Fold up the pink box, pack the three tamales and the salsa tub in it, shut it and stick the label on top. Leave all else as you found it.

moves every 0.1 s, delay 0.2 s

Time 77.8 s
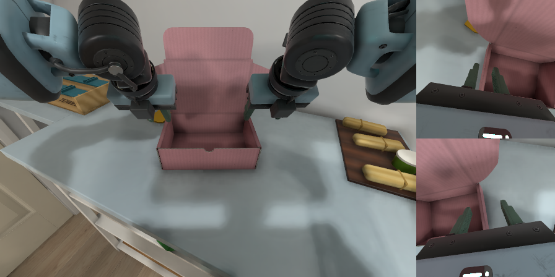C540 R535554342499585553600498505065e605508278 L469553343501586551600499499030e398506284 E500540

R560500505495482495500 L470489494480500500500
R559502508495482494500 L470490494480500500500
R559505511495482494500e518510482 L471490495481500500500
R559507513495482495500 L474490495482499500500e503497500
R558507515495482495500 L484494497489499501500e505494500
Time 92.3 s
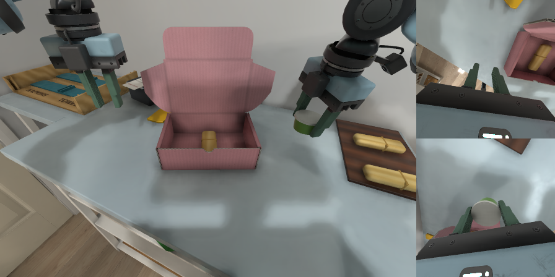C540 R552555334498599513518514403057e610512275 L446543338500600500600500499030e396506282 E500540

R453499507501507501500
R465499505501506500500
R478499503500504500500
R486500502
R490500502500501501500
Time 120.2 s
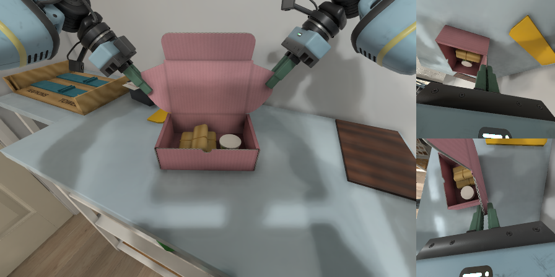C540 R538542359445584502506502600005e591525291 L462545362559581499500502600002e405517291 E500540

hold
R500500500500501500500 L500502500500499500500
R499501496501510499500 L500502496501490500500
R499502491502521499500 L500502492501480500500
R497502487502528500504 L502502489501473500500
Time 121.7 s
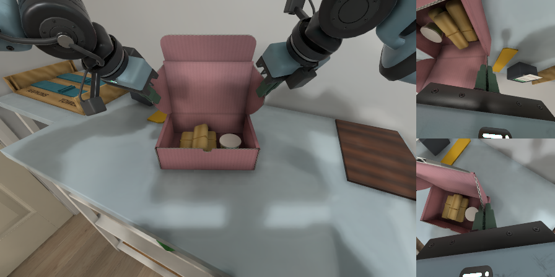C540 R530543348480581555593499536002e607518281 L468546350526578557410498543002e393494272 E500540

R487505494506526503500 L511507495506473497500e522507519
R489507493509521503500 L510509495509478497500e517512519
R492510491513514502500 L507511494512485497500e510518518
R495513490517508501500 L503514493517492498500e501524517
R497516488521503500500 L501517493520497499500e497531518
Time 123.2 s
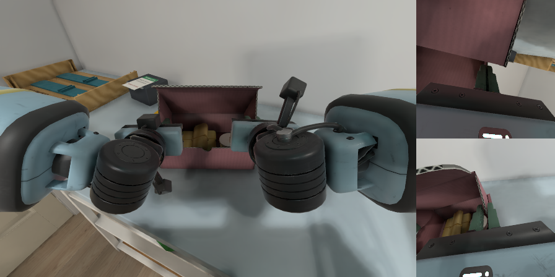C540 R525554337505534594600503494018e597518286 L473556342501528596400502500002e402510287 E500540

R502497498500500499536
R507488483499498499500
R513479470497494497500
R517477479493485493500
R519478496489477490500
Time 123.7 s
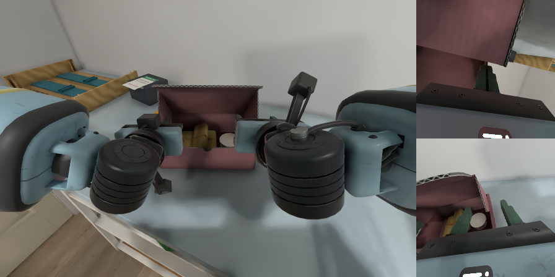C540 R526551332503535594600501496071e599516285 L473556342501528596400502500002e402510287 E500540

R520479506487474489500
R518478509488474489500e539498459
R511478510489474490500e521495472
R503477511489475490500e506496490
R495477513488475490500e493500509
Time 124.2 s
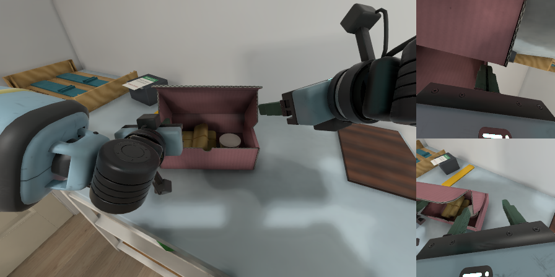C540 R536539331474555579591488539072e622513264 L473556342501528596400502500002e402510287 E500540

R487479513487473489500e481504525
R481483512487471488500e470499532
R477486510487471488500
R474490508488472489500
R472499506488472489500
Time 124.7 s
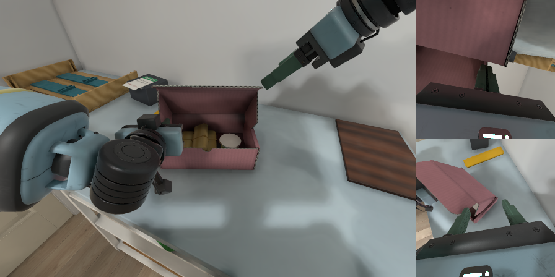C540 R530527338455577544558488581072e616513270 L473556342501529596400502500002e402510287 E500540

R471507504487471488500
R472512503487472488500
R479515501491479491500
R491516499496490496500
R500516495e506505500 L500501501499500500500
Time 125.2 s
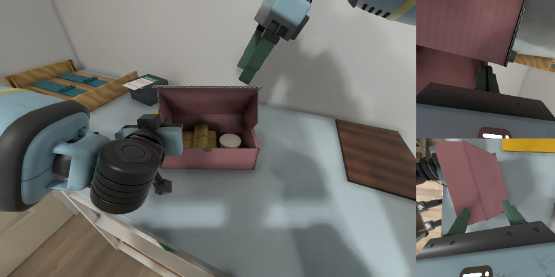C540 R516529340461592500508504600072e588509287 L474556342501529596400502501002e402510287 E500540

R502517492
R501517494
R501518500
R501520506 L499499501
R501523510
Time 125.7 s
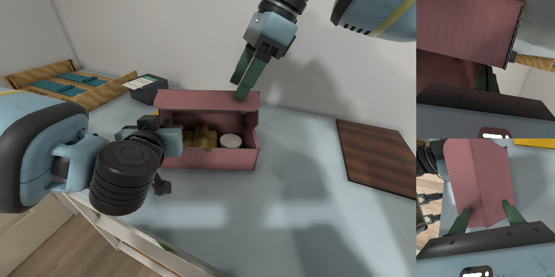C540 R514536337462592496503506600072e586512289 L474557342502528596400502502002e402510287 E500540

R501520509501501499493
R501512506
R501506503501501500493
hold
R501502502502500500493
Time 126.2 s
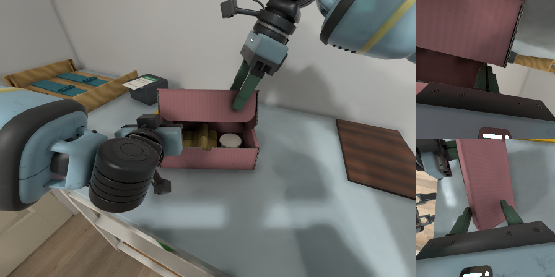C540 R514543340462593495503506600060e586516290 L473556342501530595400502501002e401510287 E500540

hold
R501501502501501500495
hold
R501501502
hold
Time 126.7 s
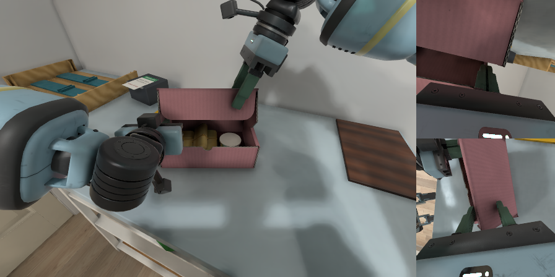C540 R514544340462592495502506600049e586516290 L473556342501530595400502500002e402510287 E500540

hold
L501499500501501499518
hold
hold
L500501500
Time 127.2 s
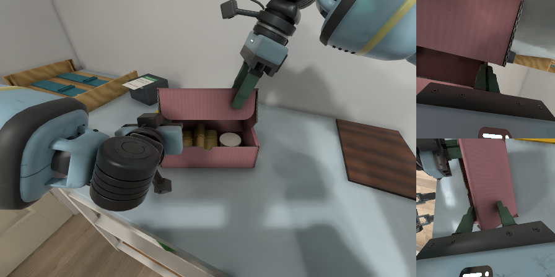C540 R514544340462592495502506600049e586516290 L473556342501530595400502500011e402510287 E500540

L499500491
L499496476
L500494468e502493498
L500496468e505490498
L498498477e503494498
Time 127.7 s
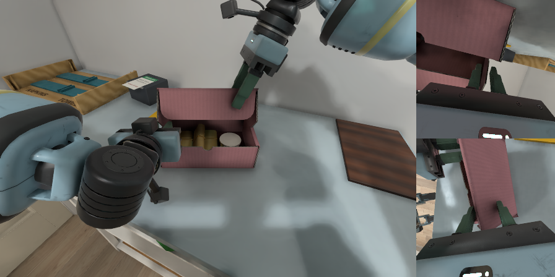C540 R514544340462592495502506600049e586516290 L473555335502529596400503501020e401510287 E500540

L494500490
R501504500504501499500 L484498500500496500500
R502509498511500499500 L471495504500490501500
R502514496516500500500e527501490 L463493508498487500500e482498488
R502516494518500500500 L463494513495488499500e477497484
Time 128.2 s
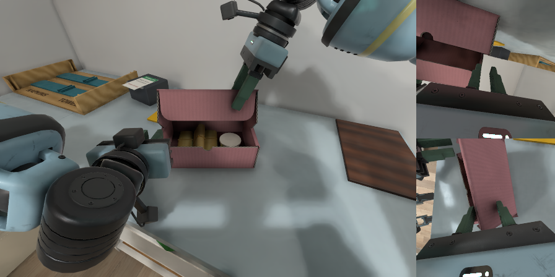C540 R514544340463593500503502600048e587516290 L468554327498529596400502497020e400508285 E500540

R502517493519500500500 L466496517492491499500
R501518493519500500500 L469497521489493498500e472509484
R501518494518500500500 L471497524487495497500e473515486
R501518496518500499500 L472498524487496497500e477518489
R501514495508500499500 L478498519490497498500e484515493
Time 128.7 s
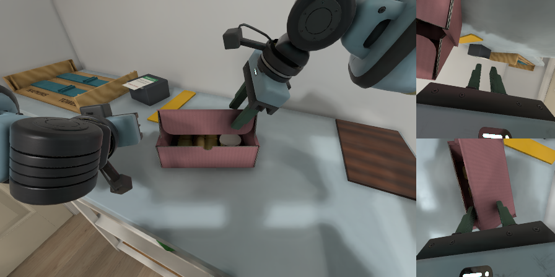C540 R514552336463588530502468595048e601518284 L450551336482543589402503479020e387509278 E500540

R501507494491500500500 L489500509
R501503492479500500509
R501504490477500500500
R500506491479500500500
R500508493481500500500e489504507
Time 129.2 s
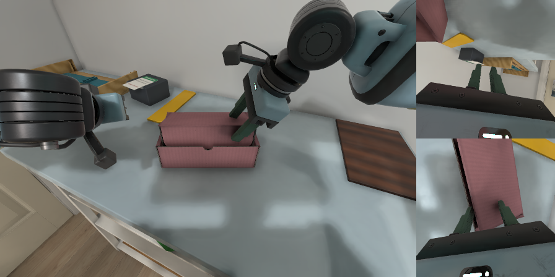C540 R514556332463590524501474597059e603520284 L442550342480553582403502475020e380515274 E500540

R500510493483500500500e491505506
R500512490485500500500e494507505 L500499500
R500512490490500500500
R500510495495501500500
R500507498
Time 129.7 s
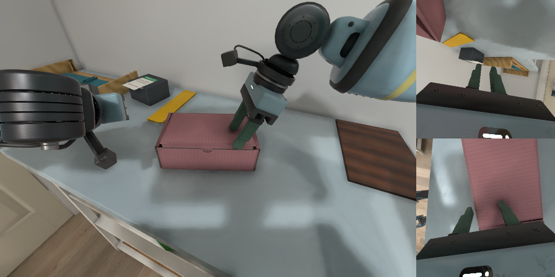C540 R514561328462593496501504600058e598523287 L442550343480553583403502475020e380515274 E500540

hold
hold
R502486505500500495493 L494498516501500486504
R503470512501501491500 L487495532503501472500
R504467524503502490500 L482494539504502467500
R507477534503502489493e468479505 L482493538505503467500e478523480
